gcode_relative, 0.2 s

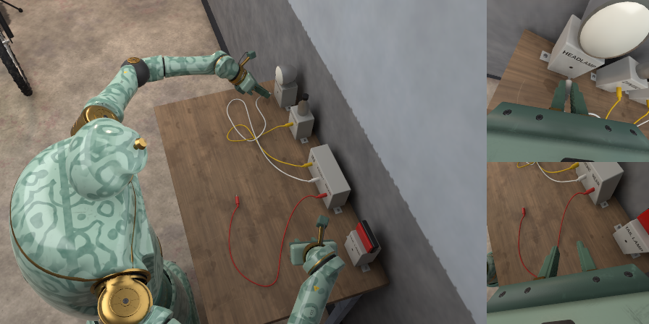R 537 -149 146, 13 59 -80, 97 -23 0, 34. L 643 465 55, 70 -24 -67, -1 -94 33, 11. Base. Camera 241 -530 1226, 17 52 -84, 95 -30 0

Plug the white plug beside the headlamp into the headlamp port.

T2 G91 G1 X5.6 Y-0.5 Z0.2 A0.0 B0.0 C0.0 S0.0
